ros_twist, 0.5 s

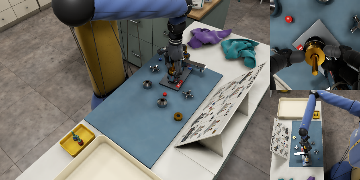R 642 -32 92, 0 0 -100, -88 47 0, 30, tips 0 -29 159, 15 24 159, -15 23 159. Camera 1189 -670 885, -54 39 -74, 64 76 -7

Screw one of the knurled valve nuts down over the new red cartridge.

twist: {linear: {x: 0.000, y: 0.000, z: 0.000}, angular: {x: 0.01, y: 0.01, z: 1.42}}
gripper: {position: 0.035}
thumb: {thumb_x: 0.000, thumb_y: -0.009, thumb_z: 0.002}
index: {index_x: 0.000, index_y: 0.007, index_z: 0.000}
middle: {middle_x: 0.000, middle_y: 0.009, middle_z: 0.001}
